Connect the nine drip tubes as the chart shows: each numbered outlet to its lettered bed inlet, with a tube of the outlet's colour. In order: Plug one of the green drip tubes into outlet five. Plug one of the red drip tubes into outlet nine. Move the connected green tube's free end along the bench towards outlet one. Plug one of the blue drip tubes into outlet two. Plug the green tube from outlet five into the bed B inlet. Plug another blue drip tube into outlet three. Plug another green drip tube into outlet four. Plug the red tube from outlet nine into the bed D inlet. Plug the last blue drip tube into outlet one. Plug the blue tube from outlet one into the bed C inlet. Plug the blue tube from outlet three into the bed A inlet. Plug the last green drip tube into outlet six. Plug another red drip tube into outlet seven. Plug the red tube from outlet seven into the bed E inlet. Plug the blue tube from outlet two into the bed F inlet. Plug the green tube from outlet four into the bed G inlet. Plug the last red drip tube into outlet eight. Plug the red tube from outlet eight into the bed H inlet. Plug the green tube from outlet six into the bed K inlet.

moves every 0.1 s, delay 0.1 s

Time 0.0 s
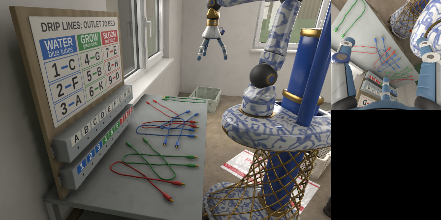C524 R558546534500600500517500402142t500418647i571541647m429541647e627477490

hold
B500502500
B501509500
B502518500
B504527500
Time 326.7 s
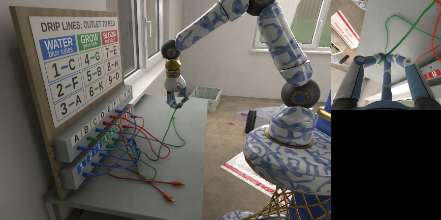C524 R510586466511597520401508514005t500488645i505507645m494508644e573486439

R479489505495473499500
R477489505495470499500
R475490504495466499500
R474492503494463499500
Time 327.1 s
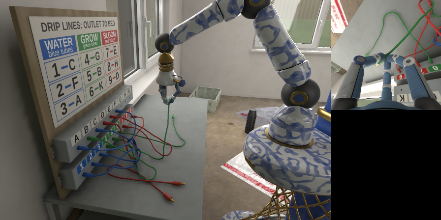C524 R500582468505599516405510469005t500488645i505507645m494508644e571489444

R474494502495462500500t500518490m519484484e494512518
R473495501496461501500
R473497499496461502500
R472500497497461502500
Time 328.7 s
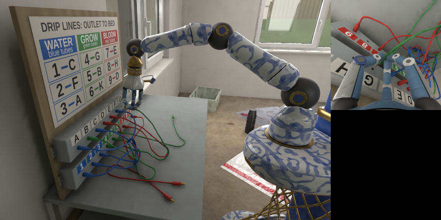C524 R464589466488599502502503400005t500488645i505508645m494508644e551515456

Rt500519489i479484482m520484483
R497498500500499500500i479483481m521484482
R494497500500498500500t500520488
R493498501500498500500m521483481
R494499501
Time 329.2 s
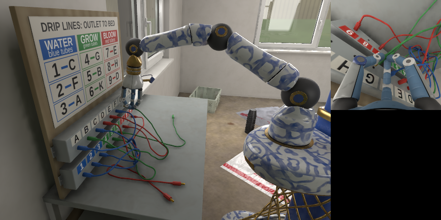C524 R462588466488599502504503400004t500488645i505508645m494508644e549517455

R495500501
R495501501
R495499501501500501500
R495496501501500503500
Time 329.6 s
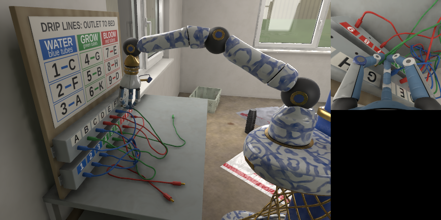C524 R460589466488599502504503400004t500488645i505508645m494508644e547519455

R496495501501500506500
R495496501502500508500
R495497500502500510500m519487484
R497499500502500510500t500516490i477488482
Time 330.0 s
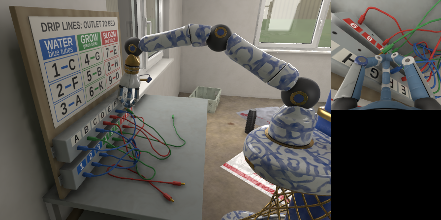C524 R457587466480598505504505400000t500493643i506502644m496503642e551514456

R498499501502500510500
hold
Rt500496503i501502503m496502504
Rt500498503i500501503m497501504
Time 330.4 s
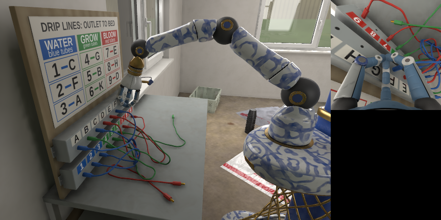C524 R456587467469595507503508400000t500493643i506502644m496503642e555510457

Rt500499503i499501502m498500503
Rt500502501i496498500m502499501
Ri498499500m501499501
R505500499t500494500i507504499m494504500
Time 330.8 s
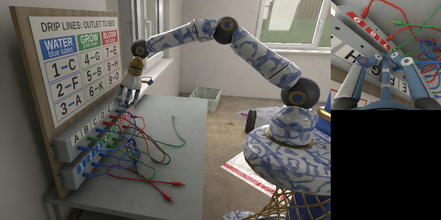C524 R456587467469595507503508400001t500491647i507504647m493504647e555510457

R513499497t500488500i512507499m489507500
R519499497498503500500t500488500
R520501498495507499500
R518506502490513498500
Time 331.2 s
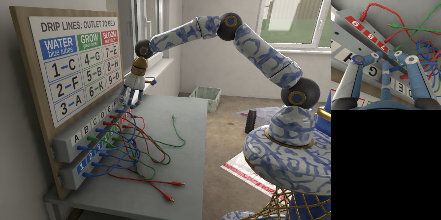C524 R462587466469595506500506400023t500480647i517509646m484510647e560505458

R516512506484521497500i501501500m498501500
R513517511480527495500
R509519514479530493500
R506519514479530491500
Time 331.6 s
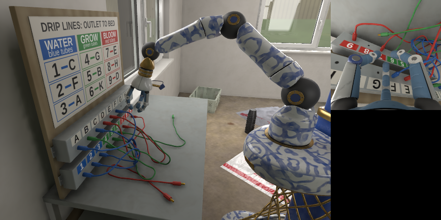C524 R469592469474596492467483407027t500478647i519511646m481511647e561509464

R505520513479531490500
R503521513481529489500
R501522512483525489500
R499521508487519491500
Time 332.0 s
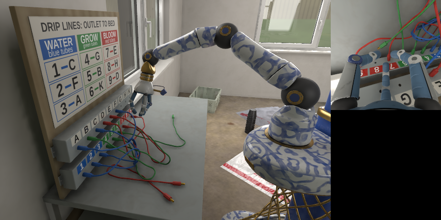C524 R471601474481594473428468439027t500478647i519511646m481511647e557521470

R497518503493512494500
R495516499497505497500
R492515498
R493511498
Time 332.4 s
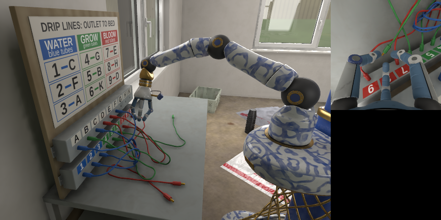C524 R469609475483593466417468454027t500478647i519511646m481511647e553529470

hold
hold
hold
R500501500
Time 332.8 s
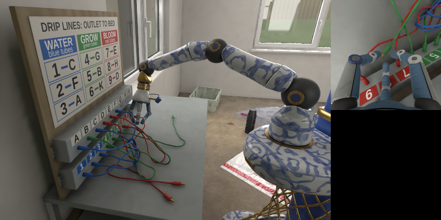C524 R468611474483593467417468454027t500478647i519511646m481511647e552530470

R499505498
R498509497
R497511496
R497511495499500500500
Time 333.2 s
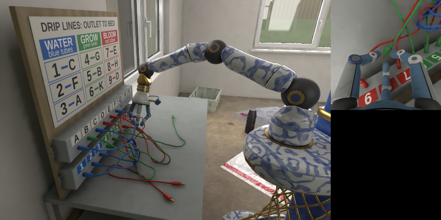C524 R467615473483593466417468454027t500478647i519511646m481511647e551532470

R498509494
R500507493
R502504492500499500500
R503502491i502500501
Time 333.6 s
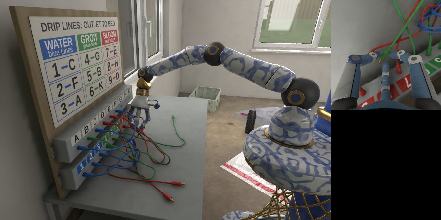C524 R467618470484592466417468454026t500478647i517511646m481511647e550533470

R502500494
hold
Ri504501502
hold
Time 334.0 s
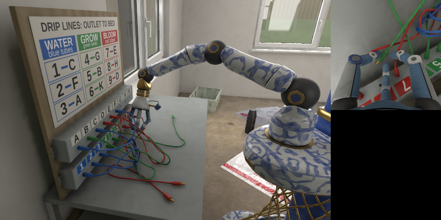C524 R467618469484592465418468453026t500478647i517510646m481511647e551532469

R501501499
R501502499i504501501
R501504499
R502505499
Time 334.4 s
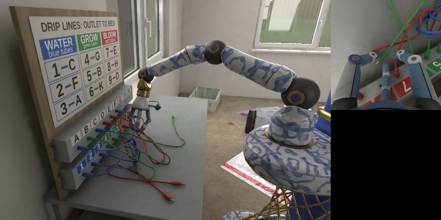C524 R467619469484592465418468453028t500478647i519510647m481511647e551532470

R502505499
hold
Ri502501500
hold
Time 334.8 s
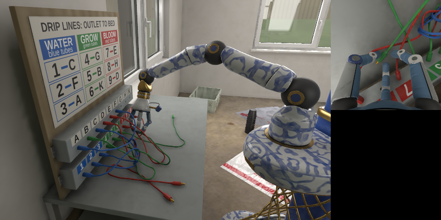C524 R468620468484592465418468453028t500478647i520511647m481511647e551532470

Ri501501500
Rt500500499
R500501500500500499500
R500500499502499496500
R499500498505498494500i500501500
